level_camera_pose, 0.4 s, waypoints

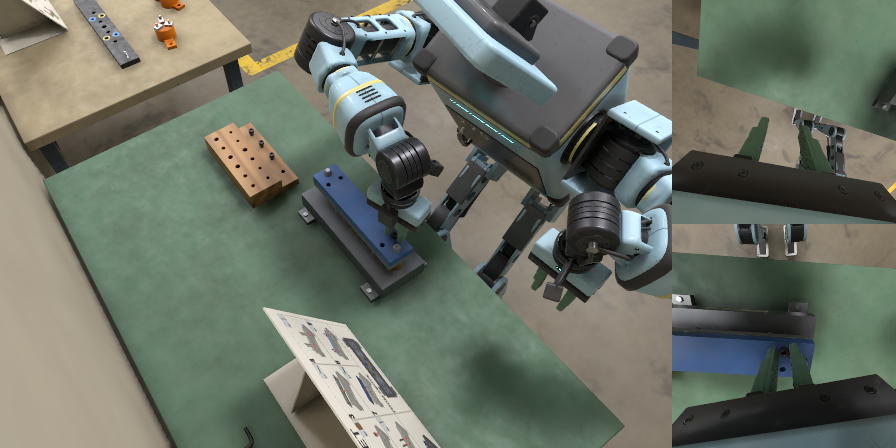R 92 899 595, 0 100 1, 78 0 -62, 17. L 346 855 435, 0 100 -1, -65 1 76, 42. Base. Camera 1028, -2 82 57, 100 3 0
R523725399500600501578500438017 L586714359500600499435501576042 B500500500

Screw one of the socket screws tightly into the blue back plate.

R523725399500600500598500481000 B501501500
